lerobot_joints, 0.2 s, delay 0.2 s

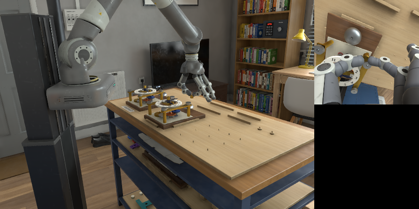R joints -36 32 -10 108 -4 46 50, 521 240 133, 0 0 -100, 76 -65 0, 7, tips 0 -18 158, 30 101 174, 0 13 160, -30 110 169. Torso joints 835. Base. Camera 357 -942 461, -1 95 -30, 100 -1 -5
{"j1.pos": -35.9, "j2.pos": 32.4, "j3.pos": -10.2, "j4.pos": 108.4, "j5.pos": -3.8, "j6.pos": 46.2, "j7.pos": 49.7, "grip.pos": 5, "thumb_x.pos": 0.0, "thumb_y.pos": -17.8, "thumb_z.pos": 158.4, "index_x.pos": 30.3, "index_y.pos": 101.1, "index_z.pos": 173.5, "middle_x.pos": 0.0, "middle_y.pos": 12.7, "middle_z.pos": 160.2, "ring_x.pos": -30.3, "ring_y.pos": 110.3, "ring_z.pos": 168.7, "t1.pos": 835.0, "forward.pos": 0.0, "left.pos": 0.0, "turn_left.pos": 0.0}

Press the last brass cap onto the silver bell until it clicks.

{"j1.pos": -40.3, "j2.pos": 36.1, "j3.pos": -9.2, "j4.pos": 105.9, "j5.pos": -2.7, "j6.pos": 44.4, "j7.pos": 54.7, "grip.pos": 0, "thumb_x.pos": 0.0, "thumb_y.pos": -9.9, "thumb_z.pos": 154.3, "index_x.pos": 30.3, "index_y.pos": 95.7, "index_z.pos": 175.5, "middle_x.pos": 0.0, "middle_y.pos": 2.2, "middle_z.pos": 154.6, "ring_x.pos": -30.3, "ring_y.pos": 100.9, "ring_z.pos": 174.1, "t1.pos": 835.1, "forward.pos": -0.1, "left.pos": 0.0, "turn_left.pos": 0.0}
